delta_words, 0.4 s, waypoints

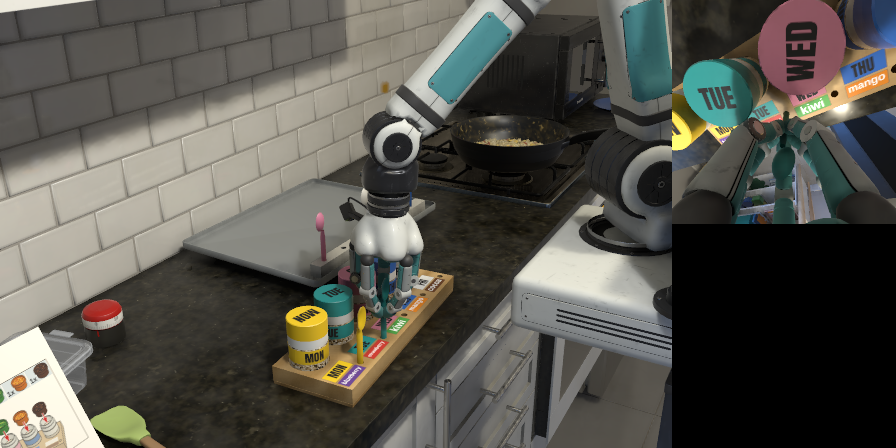R 49 531 955, -6 100 -3, 94 5 -34, 4, tips 0 -9 147, 9 -3 148, 6 8 147, -6 8 147, -9 -4 148. Base. Camera 616, -2 38 92, 100 4 0

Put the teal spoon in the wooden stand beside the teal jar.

R left 1 down 10 close 4t500509495i483506489m491487491r507491493l514504492
